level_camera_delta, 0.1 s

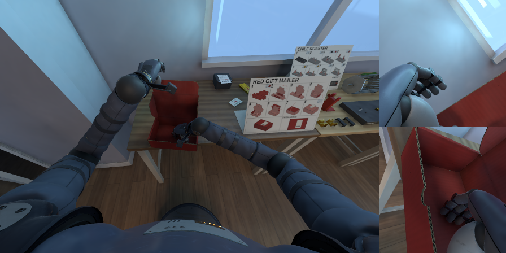R -47 588 367, 0 100 0, -76 0 65, 61, tips 15 9 124, 21 87 125, 4 83 124, -13 85 122, -27 87 109. L -119 293 484, 6 79 61, -9 62 -78, 60, tips 15 -9 124, 21 -84 126, 4 -85 125, -12 -85 122, -27 -87 109. Base. Head 5 52. Camera 1405, 0 79 62, 100 0 0

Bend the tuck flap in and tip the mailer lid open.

R503514499499500499499t500502501i500500501m500501501r500500500 L500502503500500499499t500500500i500499500m501501500r500500500l500500499 B500500500
